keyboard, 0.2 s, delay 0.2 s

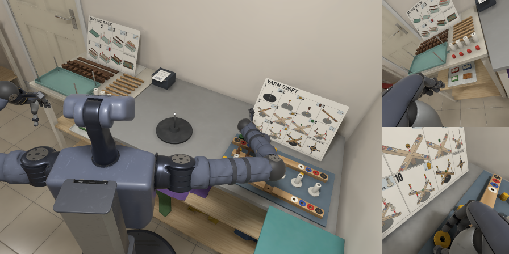R 427 986 923, 8 93 37, 97 0 -23, 13, tips 15 27 124, 15 67 125, 6 44 69, -10 40 60, -21 40 55. L -581 767 831, 0 100 0, -1 0 -100, 96, tips 15 12 123, 21 -106 124, 4 -106 125, -13 -107 122, -28 -104 102. Base. Camera 1009, 5 69 72, 100 -7 0

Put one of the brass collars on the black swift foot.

R> a18 r21 w3 x13 thumb -1 -6 2 index -1 6 2 middle 0 0 -1 little 0 1 -1
